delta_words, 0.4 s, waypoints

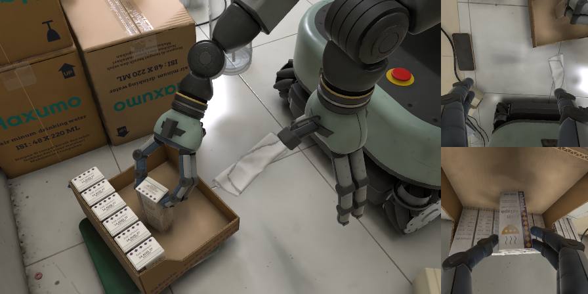R -116 586 389, -38 68 -63, 84 -2 -54, 50, tips 0 -34 145, 12 33 147, -12 33 146. L 141 463 338, 0 100 0, -45 0 89, 126, tips 0 75 145, 12 -74 147, -12 -74 147. Camera 722, 0 77 64, 100 0 0

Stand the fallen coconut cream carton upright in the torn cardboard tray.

R right 12 up 50 away 20 tipaway 0 open 35t500483500i500517500m500518500 L right 0
